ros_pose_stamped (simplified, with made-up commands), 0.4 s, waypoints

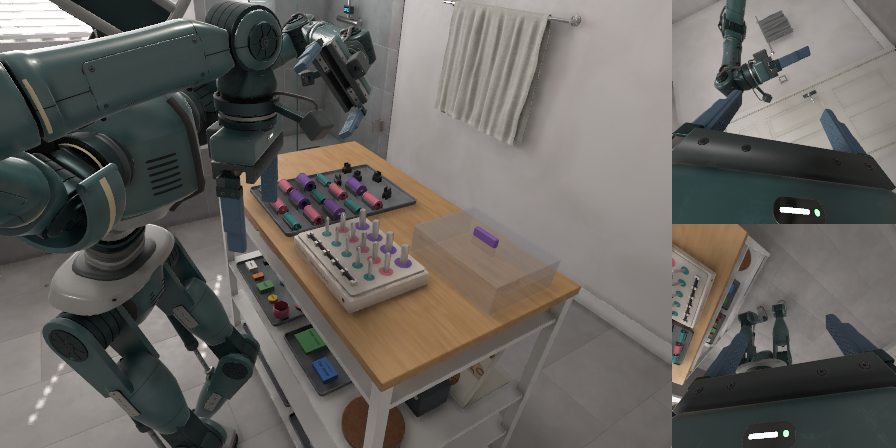R 349 -227 379, 0 0 -100, 0 -100 0, 110. L 395 -19 471, -9 -98 -18, 58 10 -81, 110. Base. Camera 518 -667 662, -12 84 -53, 98 18 5
right_pose: {position: {x: 0.3489, y: -0.2273, z: 0.3789}, orientation: {x: -1.000, y: 0.000, z: 0.000, w: 0.000}}
right_gripper: {position: 0.1100}
left_pose: {position: {x: 0.3951, y: -0.0192, z: 0.4707}, orientation: {x: 0.261, y: 0.723, z: -0.619, w: 0.163}}
left_gripper: {position: 0.1100}
base: {forward: 0.0000, left: 0.0000, turn_left: 0.000}

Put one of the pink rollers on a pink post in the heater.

right_pose: {position: {x: 0.3491, y: -0.2273, z: 0.3792}, orientation: {x: -1.000, y: 0.000, z: 0.000, w: 0.000}}
left_pose: {position: {x: 0.4754, y: 0.0026, z: 0.4948}, orientation: {x: -0.220, y: 0.663, z: -0.715, w: -0.023}}
base: {forward: -0.0004, left: 0.0000, turn_left: 0.000}
